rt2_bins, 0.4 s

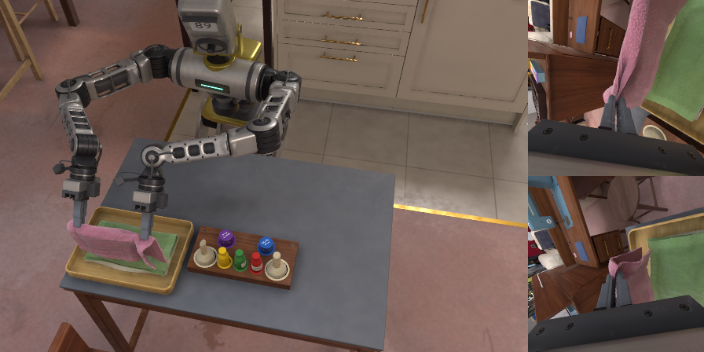R 654 -166 187, 69 9 -72, -71 -9 -69, 4. L 631 25 188, 69 9 -72, -71 -9 -70, 5. Base. Camera 1194 588 1300, -59 -23 -77, -33 94 -3

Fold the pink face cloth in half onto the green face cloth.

0 133 129 126 128 127 128 245 133 128 125 128 127 128 243 128 128 128
